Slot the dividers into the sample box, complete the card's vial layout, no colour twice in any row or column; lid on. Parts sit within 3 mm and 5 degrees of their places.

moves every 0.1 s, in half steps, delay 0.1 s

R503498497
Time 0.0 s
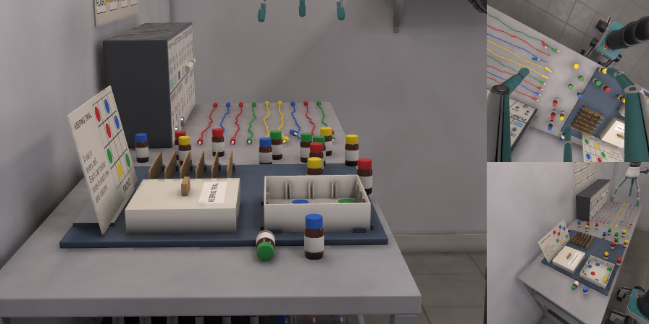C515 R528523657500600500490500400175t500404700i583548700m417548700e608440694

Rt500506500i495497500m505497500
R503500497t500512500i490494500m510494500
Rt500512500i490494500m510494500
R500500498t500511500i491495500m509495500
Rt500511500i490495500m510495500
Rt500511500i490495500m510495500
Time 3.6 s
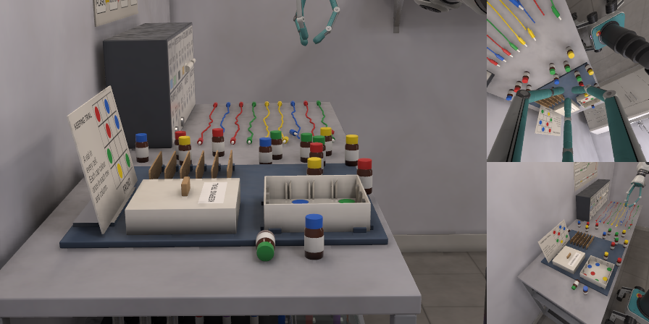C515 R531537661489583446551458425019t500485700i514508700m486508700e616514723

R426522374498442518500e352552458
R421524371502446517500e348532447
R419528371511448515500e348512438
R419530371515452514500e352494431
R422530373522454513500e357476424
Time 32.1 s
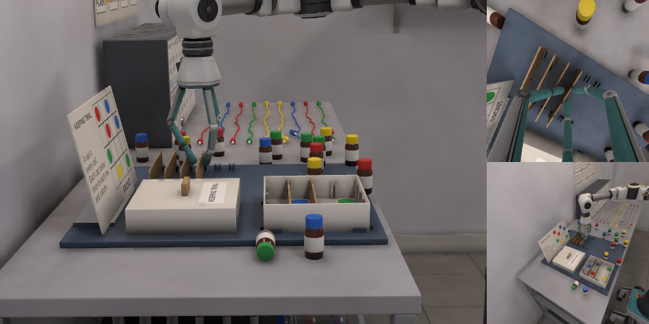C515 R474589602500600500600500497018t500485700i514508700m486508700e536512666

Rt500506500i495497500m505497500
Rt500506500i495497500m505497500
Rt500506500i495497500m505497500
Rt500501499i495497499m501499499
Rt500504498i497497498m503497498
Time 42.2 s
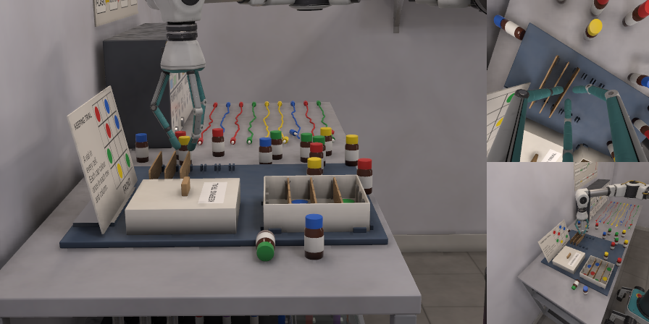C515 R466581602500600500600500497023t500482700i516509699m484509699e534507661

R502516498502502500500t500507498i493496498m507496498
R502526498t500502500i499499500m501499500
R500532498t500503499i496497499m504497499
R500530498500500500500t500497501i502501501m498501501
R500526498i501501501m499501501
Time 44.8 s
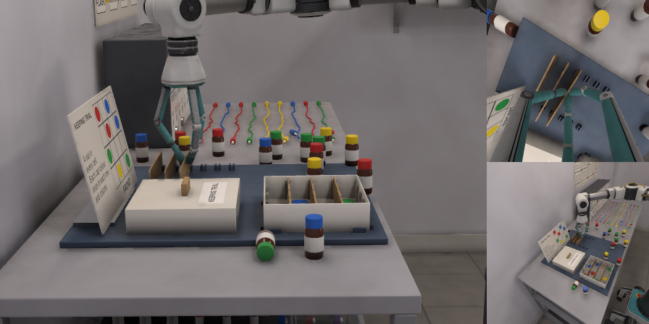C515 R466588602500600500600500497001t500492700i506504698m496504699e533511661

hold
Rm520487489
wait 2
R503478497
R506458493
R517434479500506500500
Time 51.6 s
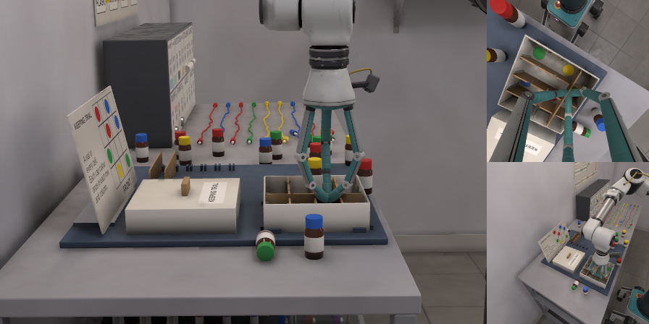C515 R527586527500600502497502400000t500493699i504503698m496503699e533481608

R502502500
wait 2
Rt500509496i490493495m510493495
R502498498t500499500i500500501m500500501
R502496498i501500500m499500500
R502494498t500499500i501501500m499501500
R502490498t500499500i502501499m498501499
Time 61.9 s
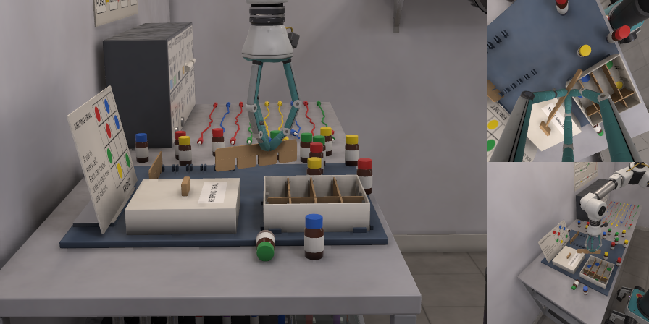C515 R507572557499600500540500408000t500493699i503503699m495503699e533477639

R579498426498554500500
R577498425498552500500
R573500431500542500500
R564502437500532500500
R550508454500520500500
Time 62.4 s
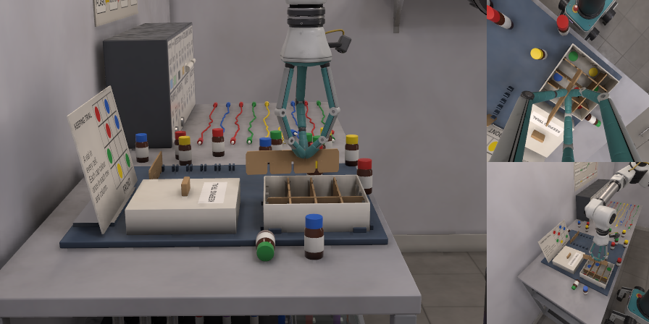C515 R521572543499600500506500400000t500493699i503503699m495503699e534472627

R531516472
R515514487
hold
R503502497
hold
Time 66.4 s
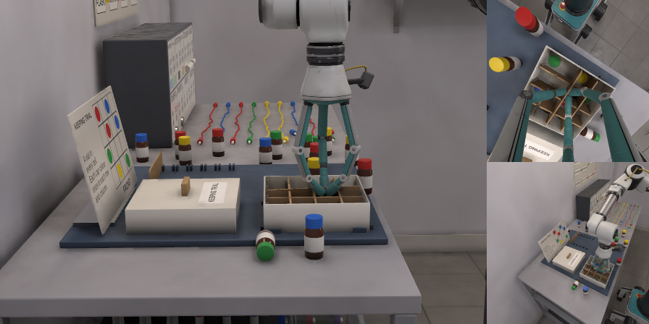C515 R528586537500600499499499400006t500489699i506505700m493505700e532479620

R503482497t500496500m495502500
Rm497501500
hold
hold
hold
R495488505
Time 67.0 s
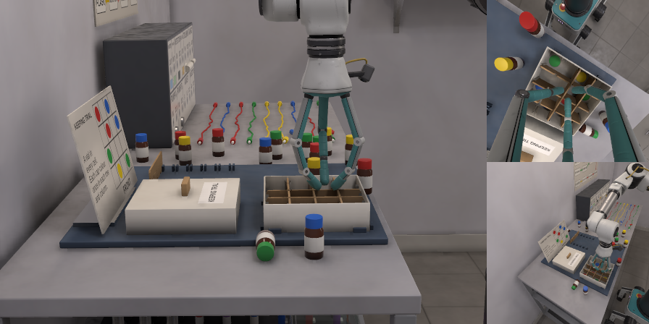C515 R528583537500600499499499400019t500484699i514508700m487508700e532477620

R487478513500496500500
R467476529500488500500
R448480546500476500500
R433488559500464500500
R426494565500456500500
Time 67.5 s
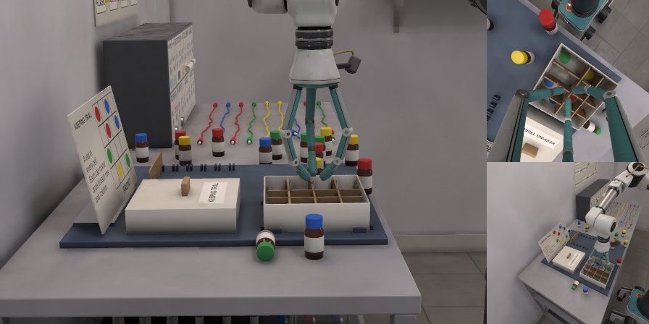C515 R522580542500600499506499400019t500484699i514508700m487508700e532477625

R423498567502452500500
R423498567502450502500
R423498567502450502500
R423498567502450502500
R425500567500450500500
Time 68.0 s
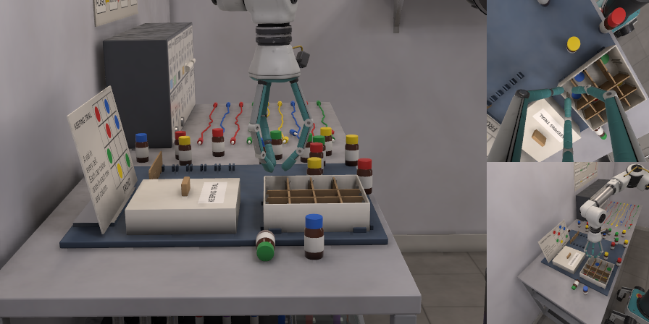C515 R507580555500600499538499407019t500484699i514508700m487508700e531481637

R425498567502448500500
R425500567502448500500
R423498567502448500500
R423498567502450500500
R423498567500450502500
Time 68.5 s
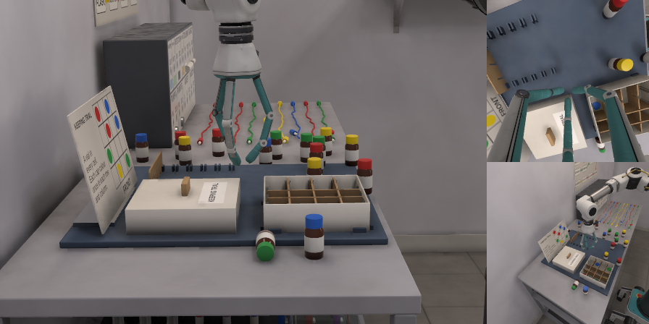C515 R491580569501600499567499426019t500484699i514508700m487508700e531486645

R425498567500450502500
R423498567500448502500
R425498567502448500500
R424498565502448500500
R424498565502448502500
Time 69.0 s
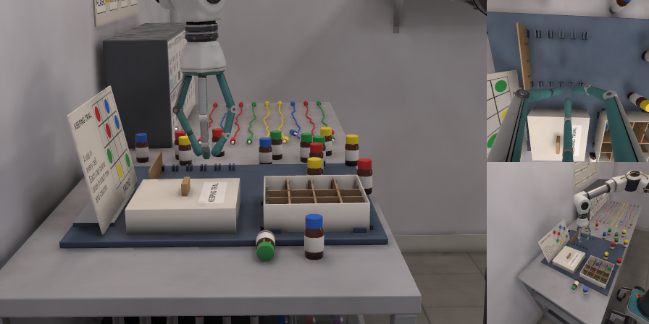C515 R476580582501600499588499453019t500484699i514508700m487508700e531491650

R425498567502450502500
R425498567502450502500
R426498565502450502500
R431498560500458500500
R438500554500468500500
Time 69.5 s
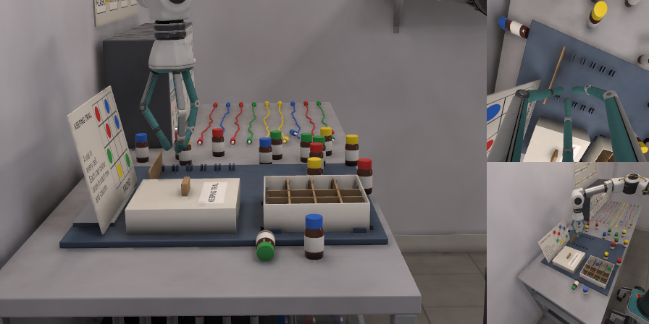C515 R460580596501600500599499486019t500484699i514508700m487508700e531495650

R454502541500480500500
R471504526
R485504513502496502500
hold
hold
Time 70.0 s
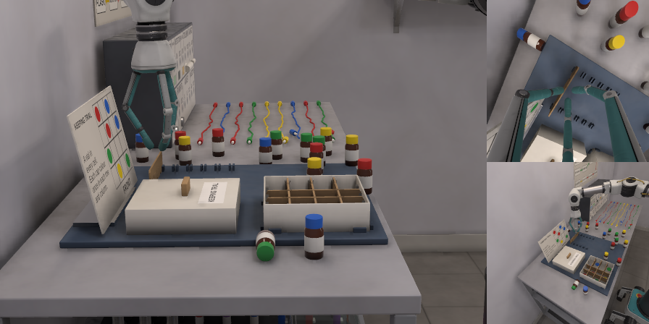C515 R453581602501600500600499497019t500484699i514508700m487508700e530499647

hold
hold
R502506500
R502514500
R502526500
R500532498
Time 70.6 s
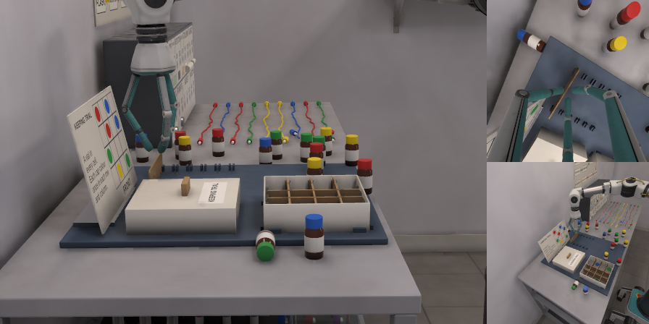C515 R452582603500600500600500497019t500484699i514508700m487508700e530499647

R502532498
R503526497
R502516498
hold
hold
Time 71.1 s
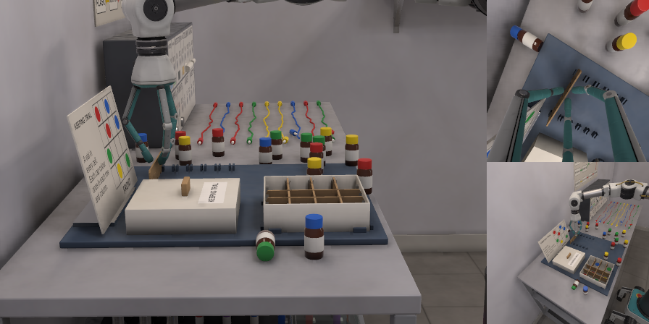C515 R452588603500600500600500497019t500484699i514508700m487508700e529503647

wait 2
Rt500505500i495497500m504497500
hold
Rt500505500i495497500m504497500
Rt500505500i495497500m505498500
Rt500505500i495497500m505498500
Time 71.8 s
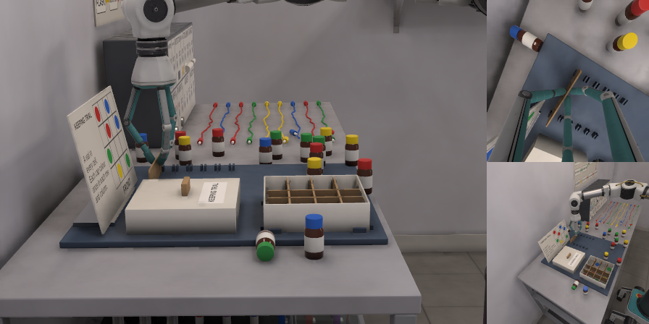C515 R452588603500600500600500497009t500489699i509506700m490505700e529503647

Rt500501500i495497500m505498500
Rt500503499i495496498m504497498
Rt500510496i488492494m511492495
Rt500518492i481488489m518488490
Rt500519492i480487489m520487490
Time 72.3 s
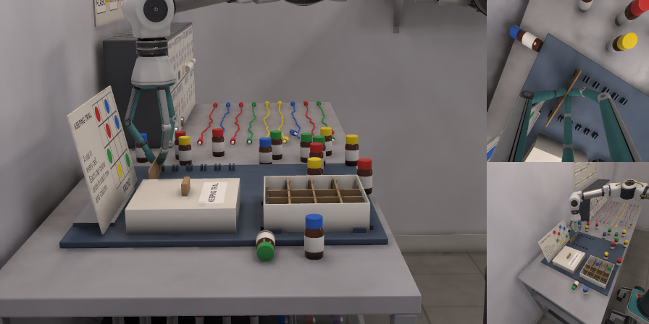C515 R452588603500600500600500497001t500491700i505503700m495504699e529503647

hold
Ri480486489m519487490
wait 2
R503478497
R508458494
R520434484500506500500e507458506
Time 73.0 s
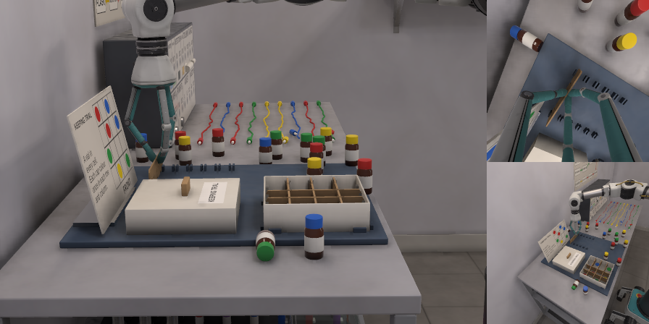C515 R452587603500600500600500497000t500493699i504503699m495503699e529503647

R539424472500514500500i481485490m519486490
R556430460500528500500
R571444451500540500500
R578462444500548500500
R584474439500552500500
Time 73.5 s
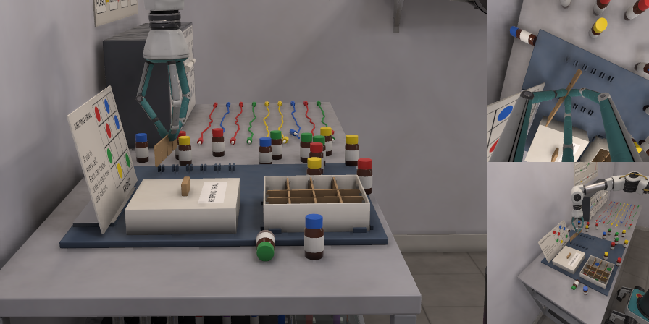C515 R461575597500600500598500482000t500493699i504503699m495503699e531493650

R584482437500554500500
R586488438500554500500
R586494438498554498500
R586496438498554498500
R586498438498554500500i482484490m518485490
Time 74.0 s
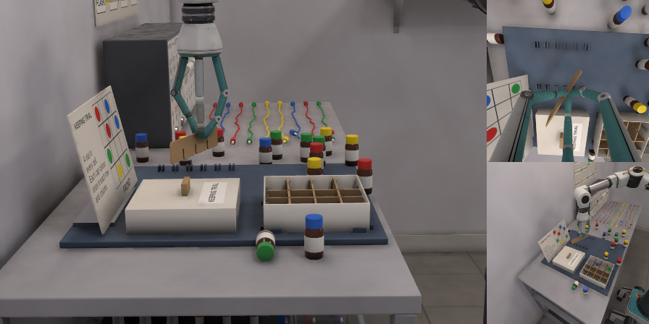C515 R477572585499600500586501448000t500493699i504503699m495503699e533486653

R586498438500552500500
R586498438500552500500
R587498436500554500500
R587498436500554500500
R586498438498554500500e501472467
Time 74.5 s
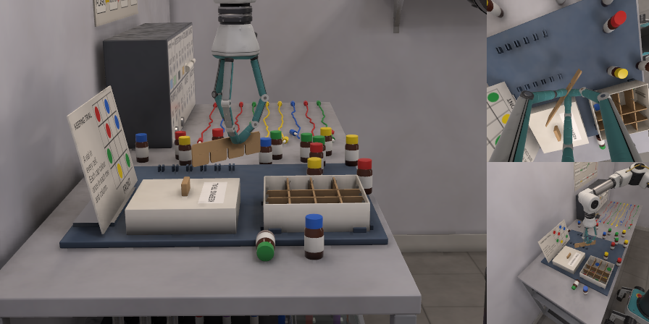C515 R493572573499600500562501421000t500493699i504503699m495503699e534481651

R586498438498554500500
R586498438498554500500
R586498438500554500500
R586500438500554498500
R584498437500554500500
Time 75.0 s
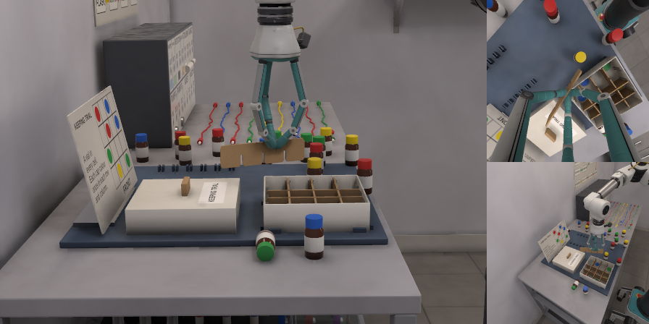C515 R510572561499600500529500404000t500492699i504503699m495503699e534475644

R584498437498552500500i483483489m518485490
R581500441498542500500
R572502447498532500500
R554510461
R534516475500510498500
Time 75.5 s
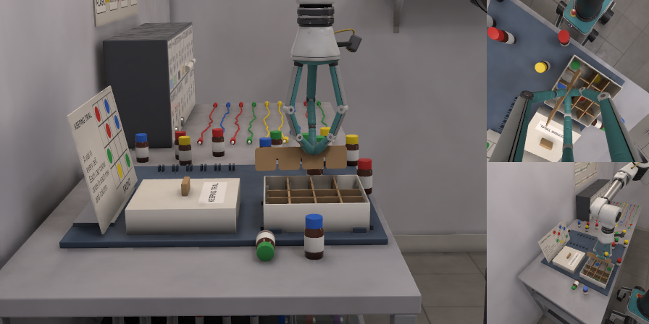C515 R525572549499600500500500400000t500492699i504502699m495502699e535470634

R517514488
hold
Ri483484490m517485490
hold
hold
hold
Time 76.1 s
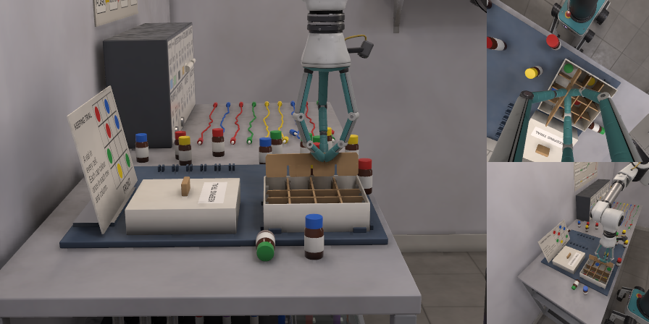C515 R528575547500600500497500400000t500492699i504502699m495502699e535470630

R502498498500500502500
R500498498
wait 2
R501502496
R501504494502498500500
R503508495i484484490m516485491
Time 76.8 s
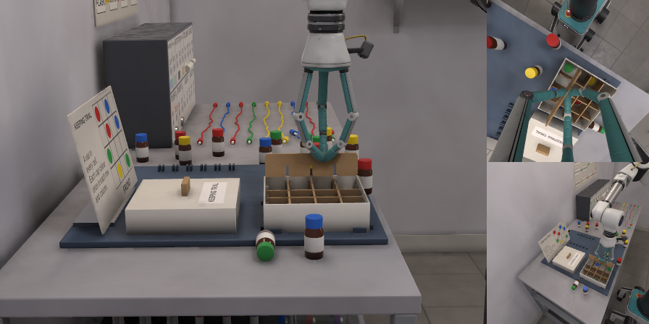C515 R528575547499600500497500400000t500492699i504502699m495502699e535470630

R503512497
R503516497
R502518498
R501522496
R500524498
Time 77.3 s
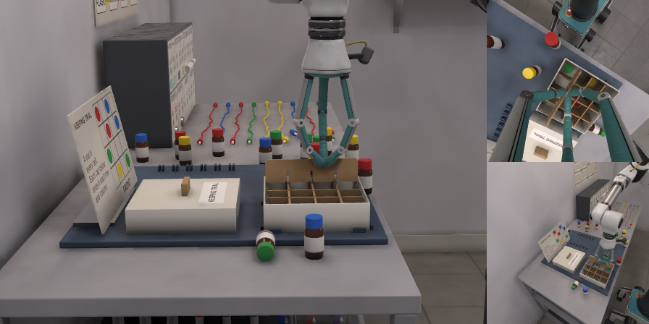C515 R528577547499600501498501400000t500492699i504502699m495502699e534471629

R502518498
R502510498
hold
Ri485483491m515485491
hold
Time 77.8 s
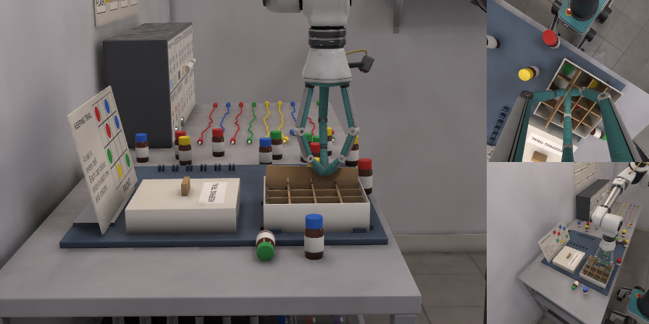C515 R528581547499600501498501400000t500492699i504502699m496502699e533473628

hold
R500490498
R500480498
R500470498
R502466498
R502466498
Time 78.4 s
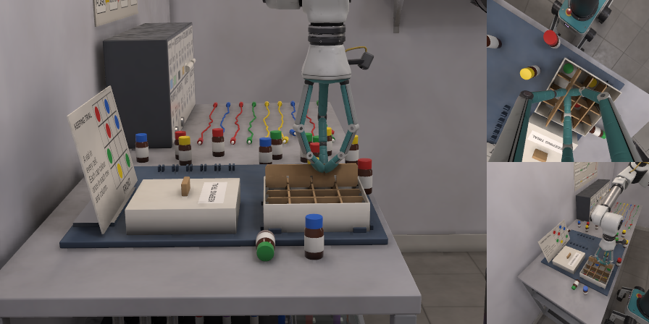C515 R528579547499600501498500400000t500492699i504502699m495502698e534472629

R502472498
hold
R500490498
Rm514485492
hold
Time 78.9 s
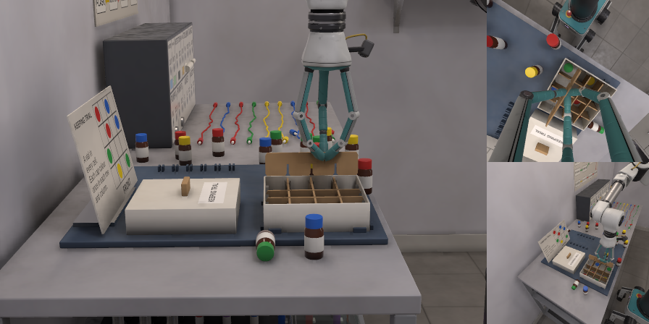C515 R528574547499600501498500400000t500492699i504502699m495502698e535470630

hold
R503500497
R505504497500502500500
R505510497
R505516497
R502518498
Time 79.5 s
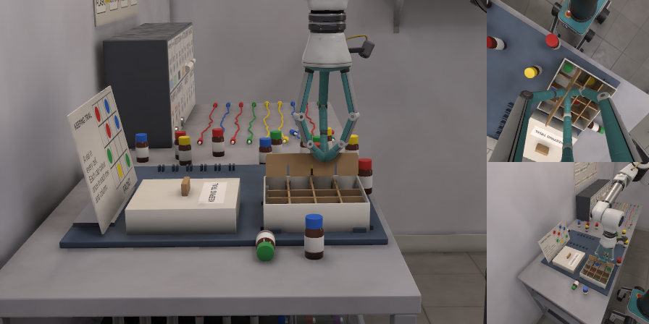C515 R528575547499600501497500400000t500491699i504502699m495502699e535470629

R503522497
R502526498
R502528498e496512491
R502522498e497508495
Rt500520492i486483491m513485492e498504498
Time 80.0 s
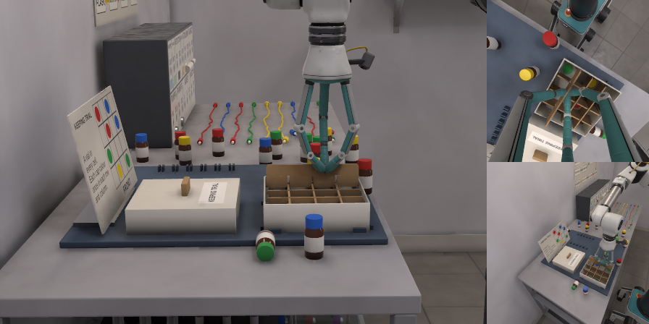C515 R529580547499600501497500400000t500491699i504502699m495502699e534472628

hold
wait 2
R500506498
R500516498e499502496
R500526498e497506493
R502530498e498504489
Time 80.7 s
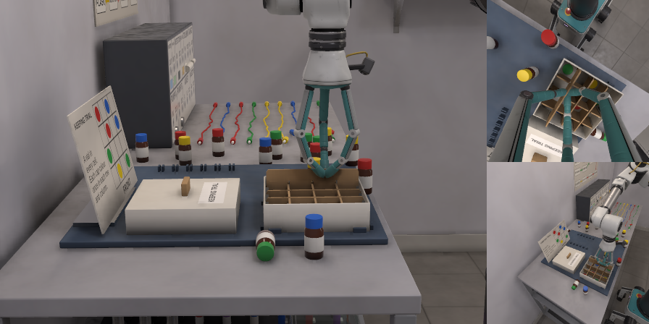C515 R529582547499600500497500400000t500492699i504502699m495502699e534473627

R502528498e498504489
R502522498e498506491
Re497508497
hold
hold
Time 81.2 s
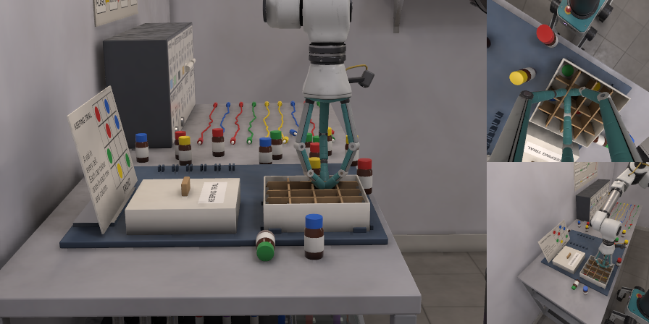C515 R529587547499600500497500400000t500492699i504502699m495502699e533473625

R503500497i487483491m512484492
hold
hold
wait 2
Re500500498
hold
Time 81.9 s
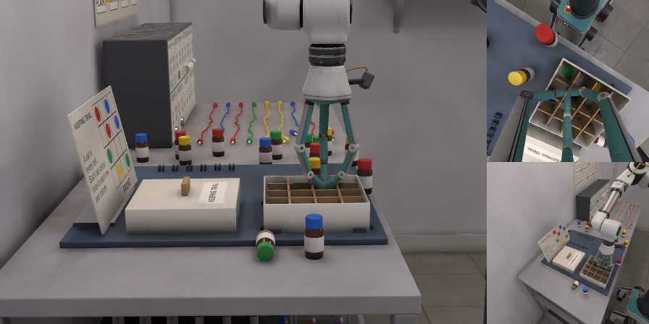C515 R529587547499600500497500400000t500491699i504501699m495501699e533474625

hold
hold
hold
Rt500510496i494492496m506492496
R502498498t500499500i500500501m501500500
R502496498i501501500m499501500
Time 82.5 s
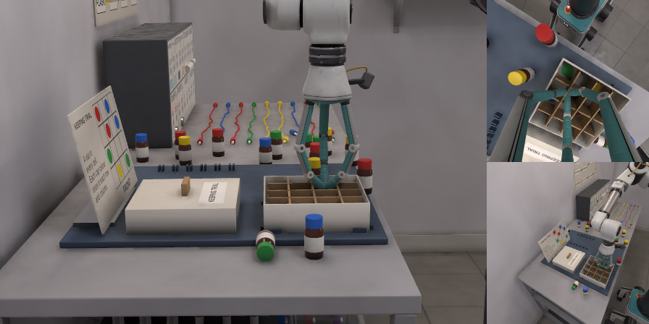C515 R529587547499600500497500400000t500491699i504501699m495501699e533473625

R502494498t500499500i502501500m499501500
R502490498t500499500i502501500m498500500
R502484498t500498500i503501500m498501500
R502478498t500494500i509504500m493504500
R502476498i508504500
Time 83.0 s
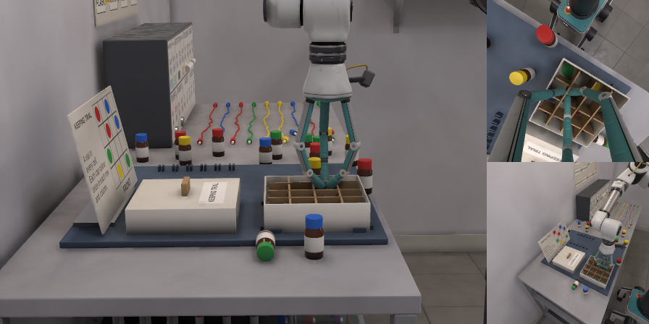C515 R529586547499600500497500400005t500488699i506503699m492503699e534473625

Rt500498500m495504500
hold
Ri500501500
R500496498
hold
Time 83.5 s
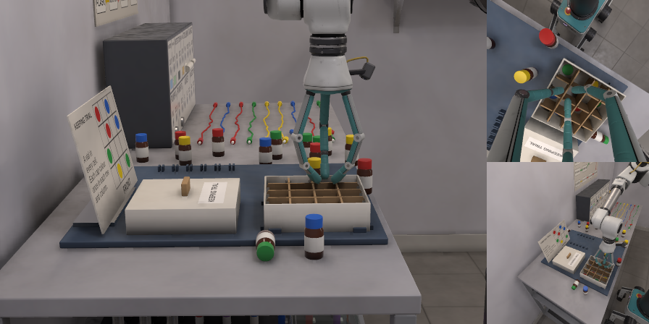C515 R529583547499600500497500400019t500484699i514508699m486508699e534471626

hold
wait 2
R503482503t500494500i506503500m495503500
R503466513500498500500t500488500i511506500m490506500
R504454546500494500500
R506456583500488498500
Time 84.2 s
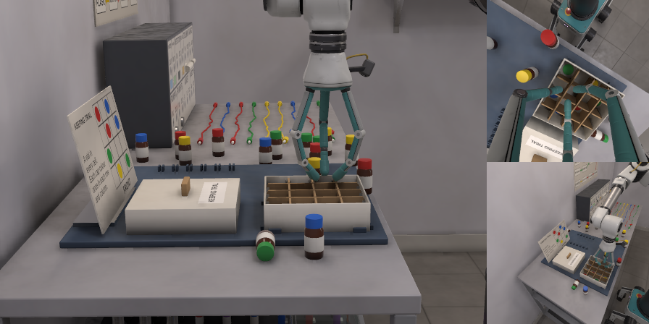C515 R529581547499600500497500400031t500478699i519511699m481511699e535470627

R506468616500484498500
R506480637500480498500e529486640
R507490647500480498500e537494644
R507496649500478498500e544502648
R508498643500478498500
